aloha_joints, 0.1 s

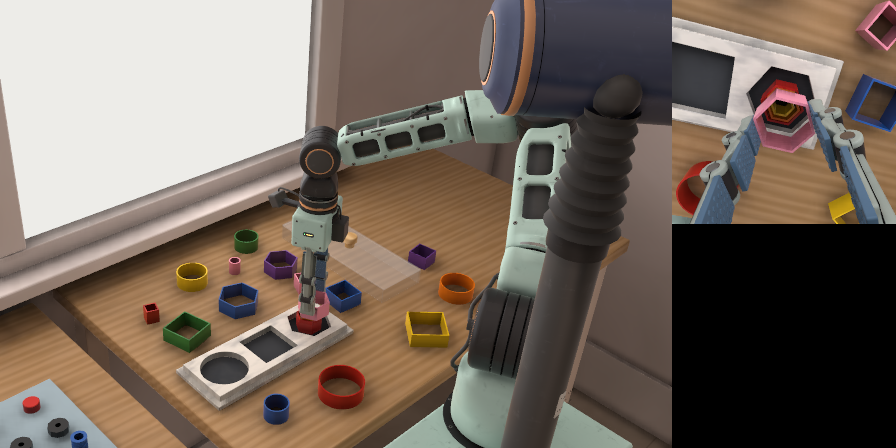R joints -116 -61 -101 113 -66 70 13, 468 -70 85, 0 -1 -100, 48 -88 0, 49. Torso joints 386. Base. Camera -376 784 970, 58 -62 -52, -70 -71 7
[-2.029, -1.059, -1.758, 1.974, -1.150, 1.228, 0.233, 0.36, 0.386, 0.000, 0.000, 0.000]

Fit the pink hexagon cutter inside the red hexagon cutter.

[-2.046, -1.069, -1.766, 1.954, -1.152, 1.231, 0.217, 0.33, 0.386, 0.000, 0.000, 0.000]
